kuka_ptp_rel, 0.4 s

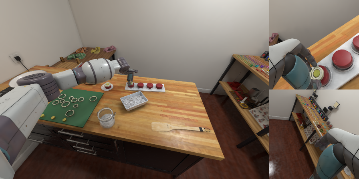R joints 125 102 -82 129 69 -102 65, 422 -585 1307, 0 0 -100, 69 -72 0, 119, tips 21 -14 152, 30 130 154, 6 130 155. L joints 85 39 -81 80 49 -58 50, 877 207 959, -1 0 -100, -100 -1 1, 37, tips 21 -27 153, 30 -87 155, 6 -82 155. Torso joints 539. Base. Head 12 41. Camera 149 17 1525, 74 15 -66, 20 -98 0

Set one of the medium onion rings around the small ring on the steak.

L: PTP_REL {A1 0.30, A2 0.18, A3 0.20, A4 0.34, A5 0.26, A6 -0.45, A7 -0.15}
L: GRIP(42.2)
L: SET_thumb({thumb_x -0.2, thumb_y 3.6, thumb_z 0.1})
L: SET_index({index_x 0.0, index_y -4.6, index_z 0.1})
L: SET_middle({middle_x 0.0, middle_y -4.9, middle_z 0.1})
